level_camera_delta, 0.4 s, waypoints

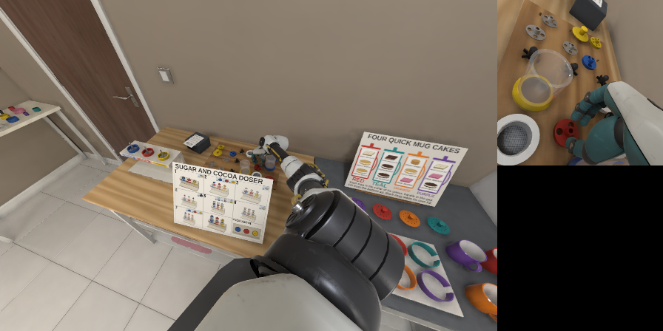R 56 704 674, 0 100 0, -75 0 66, 23, tips 15 28 125, 24 66 126, 6 66 125, -10 40 66, -22 39 60. Base. Head -49 47. Camera 757, 0 73 68, 100 0 0

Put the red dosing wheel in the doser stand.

R500520501500500500489t500506500i500494500m500495500r500500500l500499500 B500500500
